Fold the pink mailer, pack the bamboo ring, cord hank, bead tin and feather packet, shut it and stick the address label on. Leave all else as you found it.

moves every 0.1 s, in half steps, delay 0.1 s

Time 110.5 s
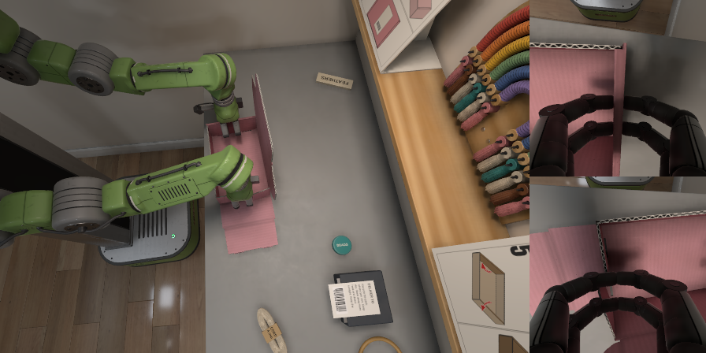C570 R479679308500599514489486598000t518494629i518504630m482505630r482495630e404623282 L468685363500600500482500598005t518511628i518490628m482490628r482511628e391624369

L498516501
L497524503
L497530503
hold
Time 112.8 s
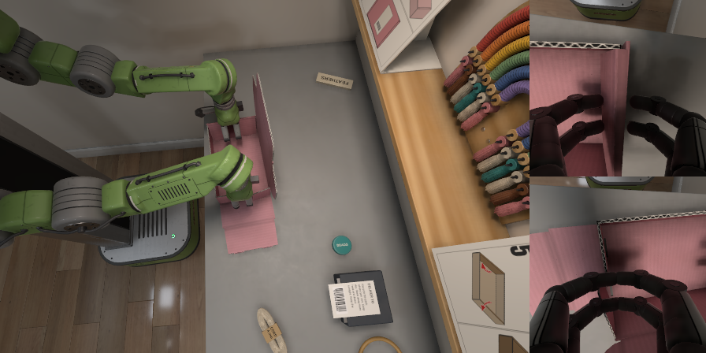C570 R479679308500599514489486598000t518494629i518504630m482505630r482495630e404623282 L468688363500600500482500598030t518521630i518475631m482475631r482520630e391626369

hold
Li500502499m500502500
Li500503499m500503499
Li500504499m500504499
R496508501500498506500 L500500500494500500500i500504499
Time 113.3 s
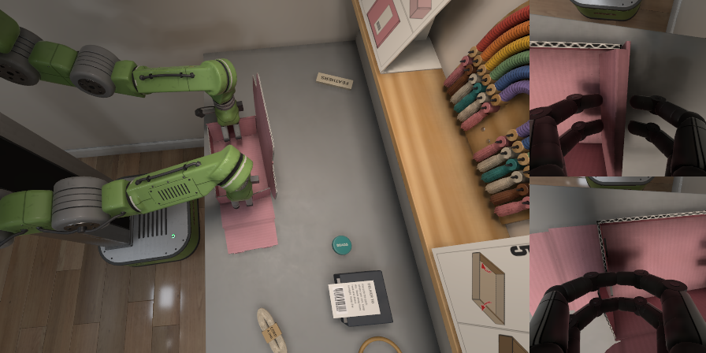C570 R479679308500599514489486598000t518494629i518504630m482505630r482495630e404623282 L468688363500600500482500598030t518521630i518475632m482476632r482521631e391626369

R497506500499498511500 L500500500487500498500t500499500i500501499m500501499r500497500
R497504500499500511500 L500500500483500496500i500504498m500504498r500497499
R497502500501500510500 L498498501482500497500t500496498i500509496m500509496r500492496
L498496501482500497500t500492495i500516492m500516492r500486492
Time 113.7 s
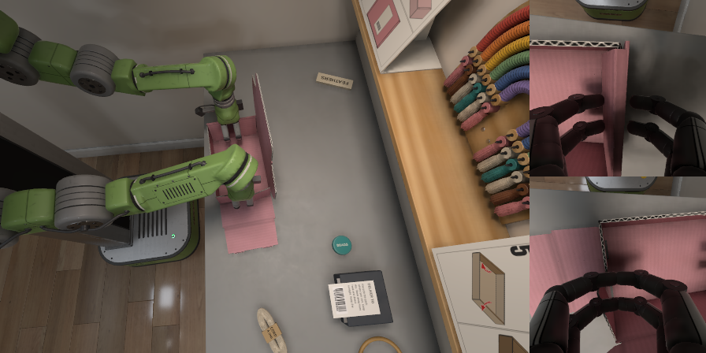C570 R479679307494599513490487599000t518494629i518504630m482505630r482495630e407621283 L468689363502600491482509598027t518520630i518478631m482478631r482519630e389626371

L500494503485500497500t500491495i500516492m500516492r500486492
L498494501t500491495i500516491m500516491r500484491
R497504500498500501500 Lt500494497i500511494m500511494r500486493
Lt500495498r500487493
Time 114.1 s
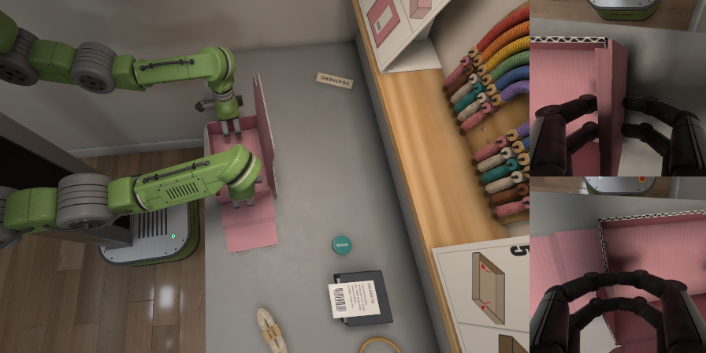C570 R479679308493599513490486598000t518494629i518504630m482505630r482495630e408620283 L468688363503599483482517597007t518512626i518489625m482489625r482512626e389626373

hold
L499498498
hold
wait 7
L499504498508500501500
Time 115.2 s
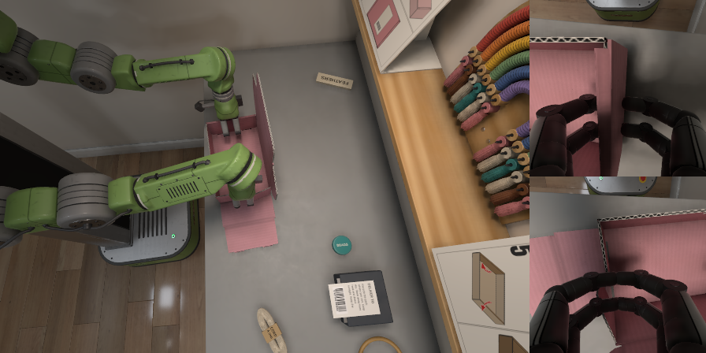C570 R479679308493599512490487599000t518494629i518504630m482505630r482495630e408620283 L468688363503599484482517597006t518511626i518489626m482489626r482512626e389626372

L499510498518500503500
L499512498524500503500
L500512500527500503500
L500512500528502505500
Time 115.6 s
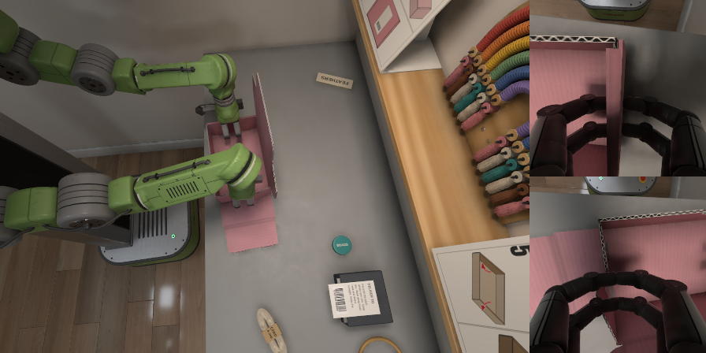C570 R479679308493599512490487599000t518494629i518504630m482505630r482495630e408620283 L468690364501600496481504598006t518512626i518490625m482490625r482512627e391626369

L497514500528500505500i500509495m500509495r500486491
L497514500518500503500i500508496
Li500508497m500508497
Li500507498
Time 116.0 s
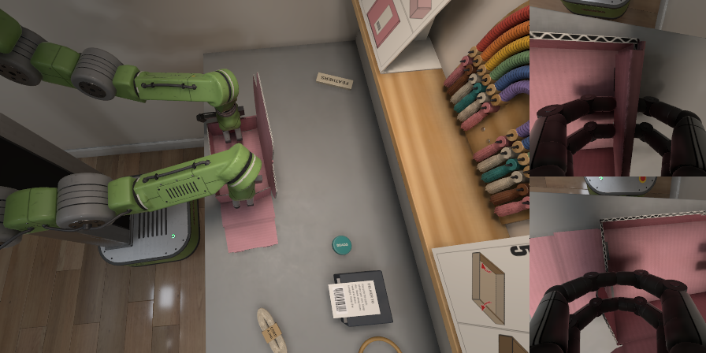C570 R479679308492599513490487599000t518494629i518504630m482505630r482495630e408620283 L468690364499599512482488598006t518512626i518491624m482491624r482512627e392626367

hold
L496514501500500503500
L496520501497500503500
L496524501493500501500t500494497
L496524501i500508497m500509497r500486493
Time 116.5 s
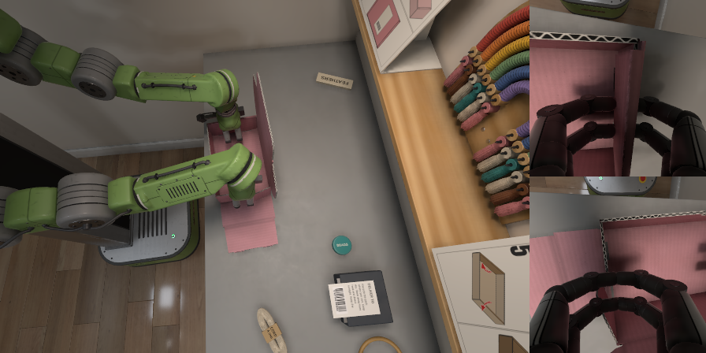C570 R479679308492599513490487599000t518494629i518504630m482505630r482495630e408620283 L468690364499599510482490598006t518512626i518491624m482490624r482512626e392626367

R497504500 L496524501t500496499i500506498m500507498r500489495
Lt500499500i500503500m500503500r500496499
Lt500500501i500501500m500501500r500499500
hold
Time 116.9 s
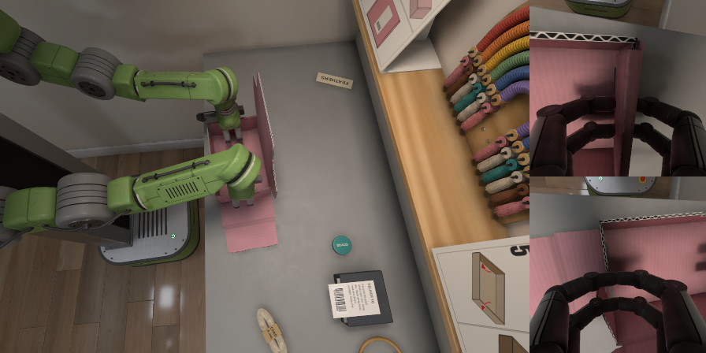C570 R479679308492599513490487599000t518494629i518504630m482505630r482495630e408620283 L468691364500600508482492598006t518513626i518491624m482490624r482512626e392626367

Lt500499500
hold
hold
Lr500498500
L497504500500500494500t500500503i500496505m500496505r500502503
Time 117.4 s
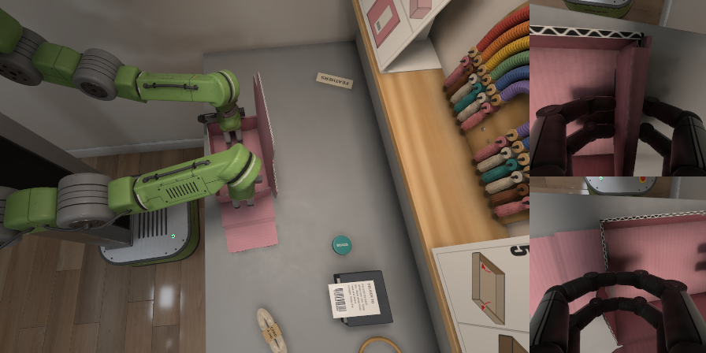C570 R479679308493599512490487599000t518494629i518504630m482505630r482495630e408620283 L468693364499600508482492598007t518513627i518490624m482490624r482513626e392627367

L498502501498500483500t500498502i500499504m500499504r500499502
L500498503497502471500t500496501i500502502m500502502r500496500
L500498503496502464500i500505498m500505498r500495498
L498498501499502462500t500495499i500507498m500507497r500494498e426540508
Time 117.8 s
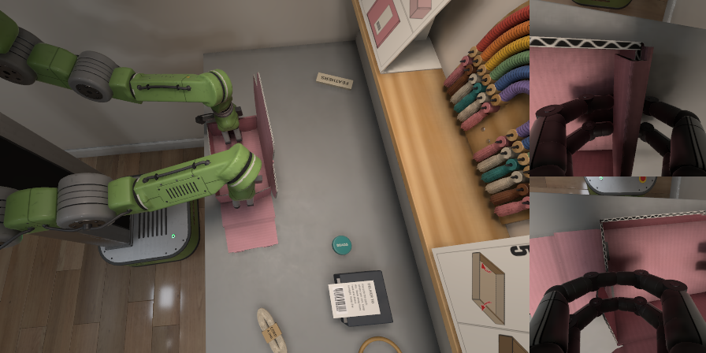C570 R479679308493599512490487599000t518494629i518504630m482505630r482495630e408620283 L469693364513599507482496598007t518512629i518489628m482489628r482512628e382632369

L498498501500502463500i500506498r500495499
L500498500503500466500m500506497
L500500500504500470500
L498504501505500475500r500496498
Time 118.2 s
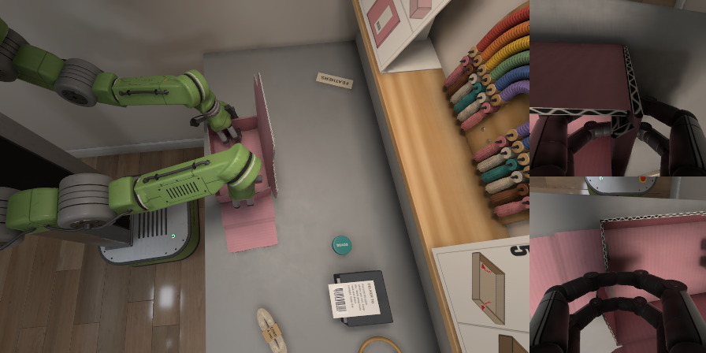C570 R479679308492599512490487599000t518494629i518504630m482505630r482495630e408621283 L470692364537593507482500598005t518511629i518490628m482490628r482511630e369638370

L498510501503500479500
L498510501501500486500
L498508501502500493500
Li500506497m500507495
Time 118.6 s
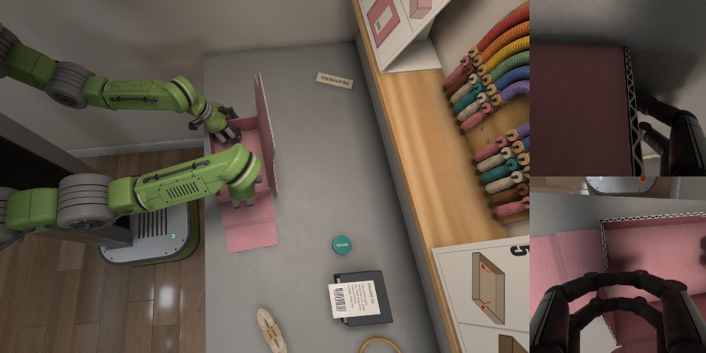C570 R479679308492599512490487599000t518494629i518504630m482505630r482495630e408621283 L470692364547588508482501598005t518511629i518490628m482490629r482511630e364639370

hold
hold
L498510501501498492500
L501510502503498485500r500497499
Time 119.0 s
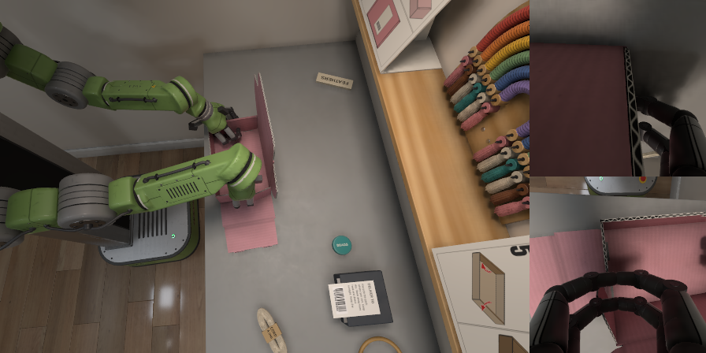C570 R479679308492599512490487599000t518494629i518504630m482505630r482495630e408621283 L470692364548587508482501598005t518511629i518490627m482490628r482511630e364640370

L501512502504500483500
L501514502504500483500
L503518503504498483500
L503520503504498483500
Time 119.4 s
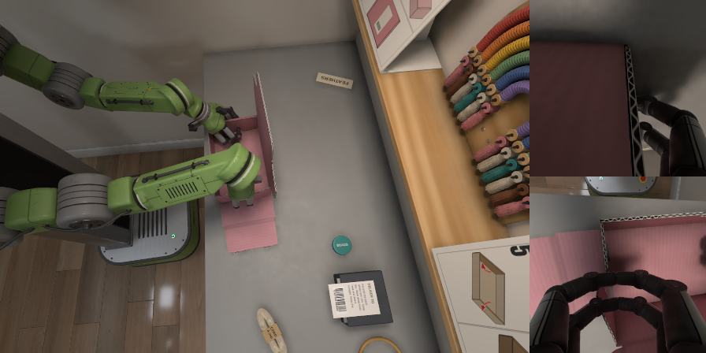C570 R478679308493599512490487599000t518494629i518504630m482505630r482495630e408621283 L471691364553584509482500598005t518511629i518491627m482490628r482512630e362641371

Li500504499m500504498r500495496
hold
hold
Lt500498499i500502499m500502499r500497498
Lt500501500i500500499m500501500r500500501
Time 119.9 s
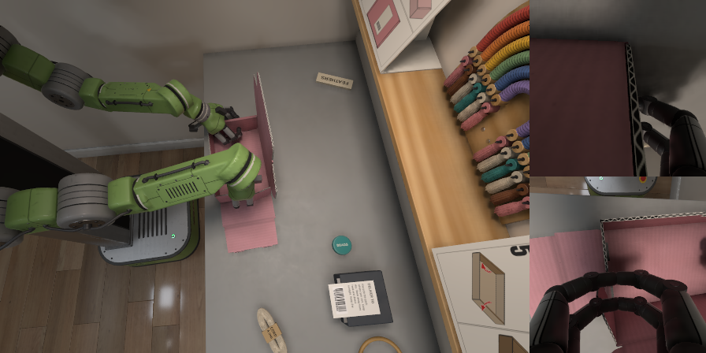C570 R479679308493599512490487599000t518494629i518504630m482505630r482495630e408621283 L471691364554583510482500598005t518511629i518490628m482490628r482512629e361641371

Li500499500m500499500r500501501
Lt500502500i500498500m500498500r500502501
Lt500502500i500498500m500498500r500502500
L496522501502500490500t500503500i500497500m500497500r500503500
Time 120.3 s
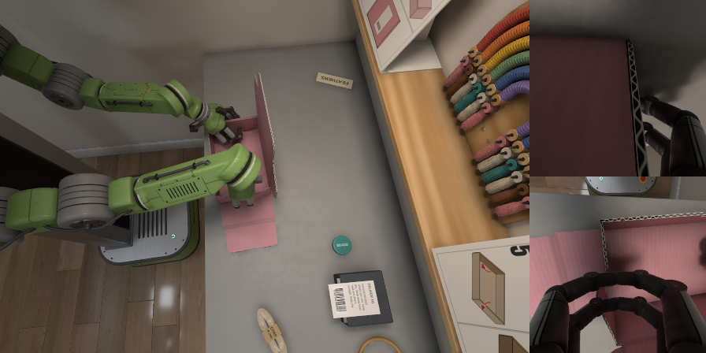C570 R479679308492599512490487599000t518494629i518504630m482505630r482495630e409621283 L472691364556583510482501598009t518514630i518489628m482488628r482513631e361641371

Lt500506500i500494501m500494501r500506500
Li500493502m500493501
Lt500503501i500494502
Lm500497501
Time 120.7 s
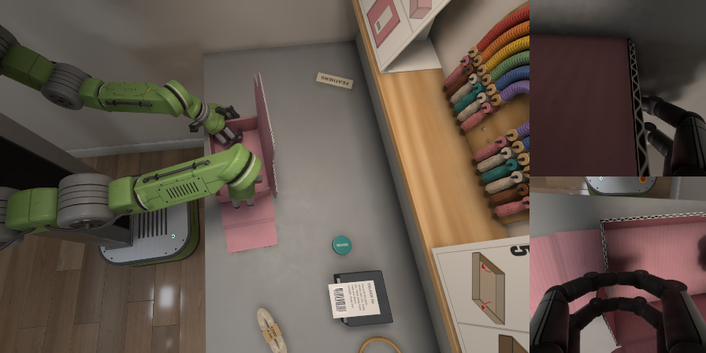C570 R479679308492599512490487599000t518494629i518504630m482505630r482495630e409621283 L472691364557582509483501598020t518519630i518483629m482483629r482519631e361641371

Li500498501
Lm500499501
L493520504503498497500
L490512503501498504500
L489504502499498511500
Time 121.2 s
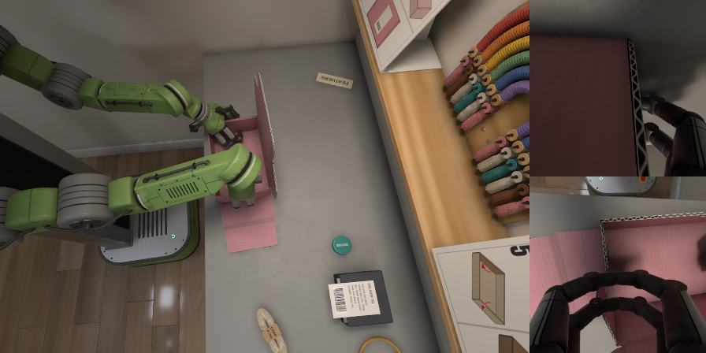C570 R479679308492599512490487599000t518494629i518504630m482505630r482495630e408621283 L472691364555583509482501598023t518520631i518481630m482480630r482520631e361641371

L491498502498498520500i500499501
L496494501497500527500
L500490500495500534500
L499492498493500538500
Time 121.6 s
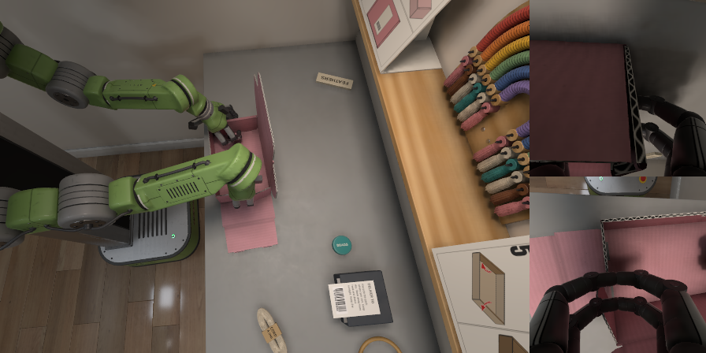C570 R479679308492599512490487599000t518494629i518504630m482505630r482495630e408621283 L470691364540591507482500598024t518520631i518480631m482480631r482520631e370637370

L497492500494500539500
L496494501493500538500
L498494501493500535500
L500496500495500531500
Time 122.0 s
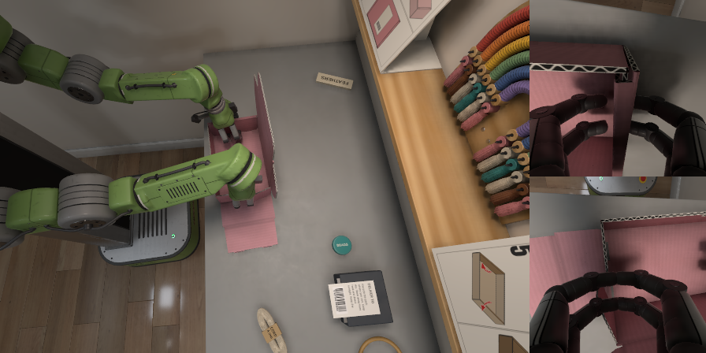C570 R479679308492599512490487599000t518494629i518504630m482505630r482495630e408621283 L469690364515599502482500598024t518520631i518480631m482480631r482520631e384630369

L500498500497500524500
L497498500496500514500
hold
hold
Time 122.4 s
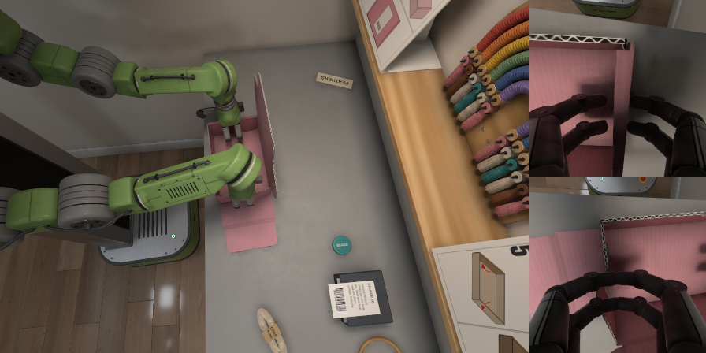C570 R479679307492599512490487599000t518494629i518504630m482505630r482495630e408621283 L468690364501600499482501598024t518520631i518480631m482480631r482520631e391626369

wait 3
L498498501
hold
hold
L498500501
hold
hold
L503496503501502502500t500499500i500501500m500501500r500499500
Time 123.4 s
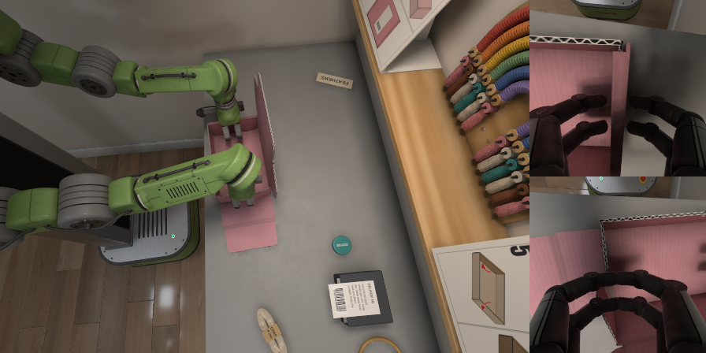C570 R479679308492599512490487599000t518494629i518504630m482505630r482495630e408621283 L468690364501600499482501598024t518520631i518480631m482480631r482520631e391626370

L505494506501504502500t500496499i500506498m500505498r500494498
Lt500498500i500502500m500502500r500498500
Lt500496500i500505500m500505500r500495500
Lt500497500
